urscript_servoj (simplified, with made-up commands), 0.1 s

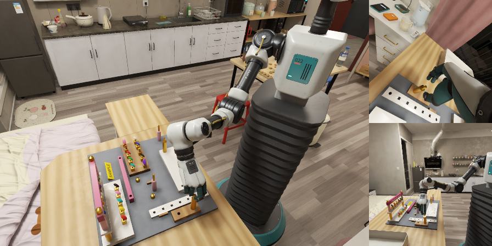R joints 43 1 69 33 -92 -55, 601 -145 139, 0 0 -100, 48 88 0, 33, tips 14 22 124, 24 71 126, 6 71 125, -10 40 66, -21 39 59. Torso joints 452. Base. Camera 1011 55 801, -66 -42 -62, -56 82 5
servoj([0.7508, 0.0184, 1.1960, 0.5742, -1.5982, -0.9602])
rq_move(166)
set_thumb([0.014, 0.022, 0.124])
set_index([0.024, 0.071, 0.126])
set_middle([0.006, 0.071, 0.125])
set_ring([-0.010, 0.040, 0.066])
set_little([-0.021, 0.039, 0.059])
set_torso([0.452])
set_base([0.000, 0.000, 0.0000])

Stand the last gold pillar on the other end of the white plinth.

servoj([0.7398, 0.0179, 1.1385, 0.5738, -1.5415, -0.9967])
set_index([0.024, 0.072, 0.126])
set_little([-0.021, 0.039, 0.060])
